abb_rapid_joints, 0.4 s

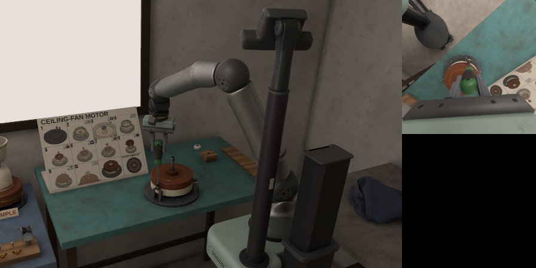R joints -64 24 -44 102 19 61 -134, 466 235 1040, 0 -1 -100, 55 83 0, 32. Torso joints 519. Camera -845 797 1748, 79 -45 -41, -47 -88 6
MoveAbsJ [-63.9,24.3,-44.4,102.3,18.7,61.1,-133.7], vmax, fine, tool0;
g_MoveTo 31.9;
Set_torso [519.5];

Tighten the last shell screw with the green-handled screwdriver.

MoveAbsJ [-72.0,29.4,-56.7,102.1,27.3,63.5,-85.1], vmax, fine, tool0;
g_MoveTo 0.0;
